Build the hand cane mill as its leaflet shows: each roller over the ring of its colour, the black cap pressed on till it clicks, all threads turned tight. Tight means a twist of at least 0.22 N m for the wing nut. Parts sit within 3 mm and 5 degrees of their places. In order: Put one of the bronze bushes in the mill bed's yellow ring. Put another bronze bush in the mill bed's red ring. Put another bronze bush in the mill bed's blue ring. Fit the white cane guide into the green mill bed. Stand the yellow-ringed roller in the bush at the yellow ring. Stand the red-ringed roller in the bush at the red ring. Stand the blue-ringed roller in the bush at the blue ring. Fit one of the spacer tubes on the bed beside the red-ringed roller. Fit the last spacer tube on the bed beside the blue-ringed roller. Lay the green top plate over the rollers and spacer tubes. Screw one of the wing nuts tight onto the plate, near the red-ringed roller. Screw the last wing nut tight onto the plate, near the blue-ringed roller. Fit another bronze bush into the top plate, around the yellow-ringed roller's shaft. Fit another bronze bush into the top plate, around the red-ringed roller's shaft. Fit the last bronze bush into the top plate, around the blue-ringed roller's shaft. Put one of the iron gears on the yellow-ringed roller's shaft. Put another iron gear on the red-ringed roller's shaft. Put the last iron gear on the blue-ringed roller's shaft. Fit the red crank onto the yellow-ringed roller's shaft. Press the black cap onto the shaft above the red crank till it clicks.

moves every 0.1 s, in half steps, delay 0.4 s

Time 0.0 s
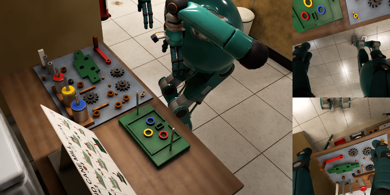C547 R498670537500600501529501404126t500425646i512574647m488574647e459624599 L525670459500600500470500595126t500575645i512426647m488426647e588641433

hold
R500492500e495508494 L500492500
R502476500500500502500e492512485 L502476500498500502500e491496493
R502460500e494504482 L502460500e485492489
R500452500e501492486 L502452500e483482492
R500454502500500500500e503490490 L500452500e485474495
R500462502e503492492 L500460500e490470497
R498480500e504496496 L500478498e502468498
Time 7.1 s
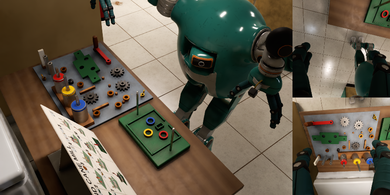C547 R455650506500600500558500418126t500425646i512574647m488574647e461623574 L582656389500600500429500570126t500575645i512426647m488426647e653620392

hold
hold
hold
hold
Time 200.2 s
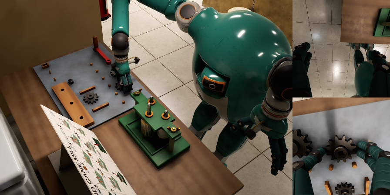C547 R476726484501600501551500414063t500460645i512540646m488540646e478640553 L575656354500600500442500581126t500575645i512426647m488426647e645620345

Rt500511498i500492499m500492499
R500500500t500519496i500487498m500486498
R500496500t500520495i500485497m500484497
R500476500t500521495i500483497m500483497
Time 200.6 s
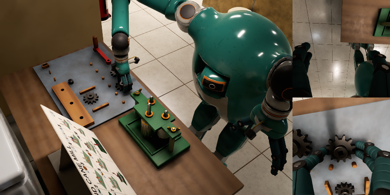C547 R476726484501600501551500414057t500463645i512537647m488537646e478640553 L575656354500600500442500581126t500575645i512426647m488426647e645620345

R502452498i500483497m500483497
R505428489500498500500
R512410477500498500500
R524402453500496500500e485480473
R536402434500496500500e469488449
R540406420500496500500e458494422
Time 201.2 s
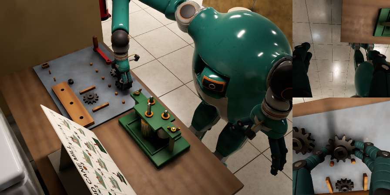C547 R476719484501600501551500414055t500464645i512536646m488536646e480636554 L575656354500600500442500581126t500575645i512426647m488426647e645620345

R544414413500496500500e453494406
R545418407500496500500e457486392
R547424403500496498500e466482377
R546434397500494498500e475482372
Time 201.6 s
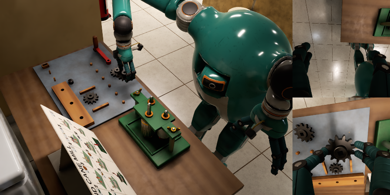C547 R482698472500600500553500415054t500464645i512536646m488536646e474634544 L575656354500600500442500581126t500575645i512426647m488426647e645619345

R548444391498494500500e489480364
R547458387498496500500e501482365
R545474387500496500500e512484372
R538490398e517490392
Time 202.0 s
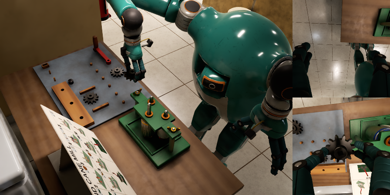C547 R492681452501600501556500417054t500464645i512536646m488536646e466630518 L575656354500600500442500581126t500575645i512426647m488426647e645620345

R530502413498496500500
R522508434
R514508454
R506506477
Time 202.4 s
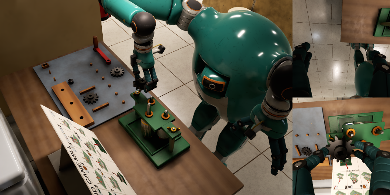C547 R502673427500600501559501419054t500464645i512536646m488536646e468627489 L575656354500600500442500581126t500575645i512426647m488426647e645619345

R501502494
R500500500
hold
hold
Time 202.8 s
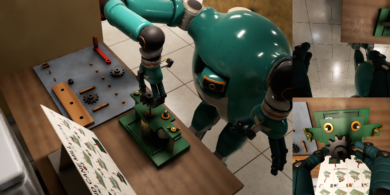C547 R506675414500600501560501420054t500464645i512536646m488536646e471628479 L575656354500600500442500581126t500575645i512426647m488426647e645620345

R500502502500496498500
R500504502502494498500
R500506502
R500508500
R500510500
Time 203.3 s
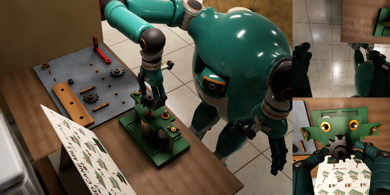C547 R506675413500600500560500420054t500464645i512536646m488536646e471628479 L575656354500600500442500581126t500575645i512426647m488426647e645620345

R500508500
R500508500
R500510500
R500510500
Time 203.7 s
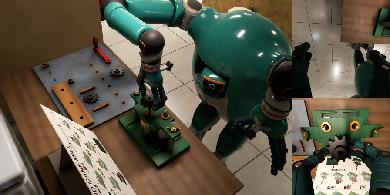C547 R506677414501600501562500422054t500464645i512536646m488536646e471629479 L575656354500600500442500581126t500575645i512426647m488426647e645620345

R500510500500498500500
R500510500
R500508500
R502508500
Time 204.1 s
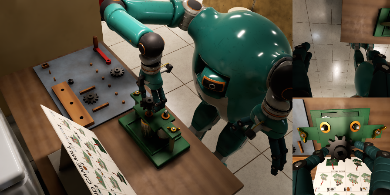C547 R506680414501600501562500422054t500464645i512536646m488536646e471631479 L575656354500600500442500581126t500575645i512426647m488426647e645620345

R502510500
R500510500
R500508500
R500508500
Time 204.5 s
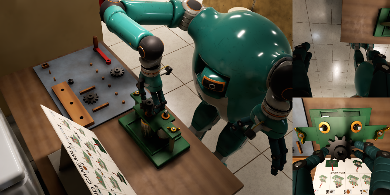C547 R506682414501600501563500422054t500464645i512536646m488536646e470632479 L575656354500600500442500581126t500575645i512426647m488426647e645620345

R500510500
R500510500
R500508500
R500508500
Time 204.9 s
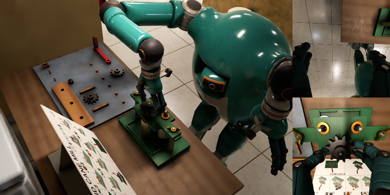C547 R506684414501600501563500422054t500464645i512536646m488536646e470633479 L575656354500600500442500581126t500575645i512426647m488426647e645620345

R500510500
R500510500
R500510500
R500508500
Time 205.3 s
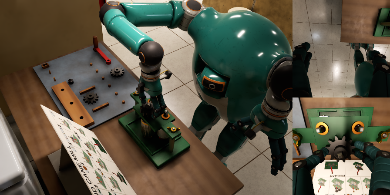C547 R506686414501600501563500422054t500464645i512536646m488536646e470634479 L575656354500600500442500581126t500575645i512426647m488426647e645620345

R500508502
R502508502
R500508500
R500506500
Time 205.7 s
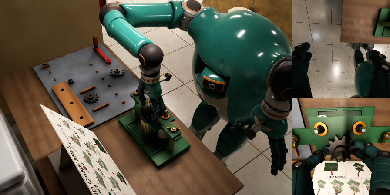C547 R506689414501600501563500422054t500464645i512536646m488536646e469636479 L575656354500600500442500581126t500575645i512426647m488426647e645620345

Re502494500
hold
hold
Rt500515497i500488498m500487498
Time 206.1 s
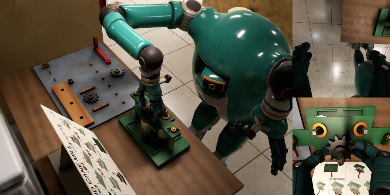C547 R506691414501600501563500422054t500464645i512536646m488536646e469637479 L575656354500600500442500581126t500575645i512426647m488426647e645620345

R500500500t500505500i500496500m500496500
R500498500t500499500i500501500m500501500
R500494500t500498500i500502500m500502500
R500480500t500497500i500503500m500503500
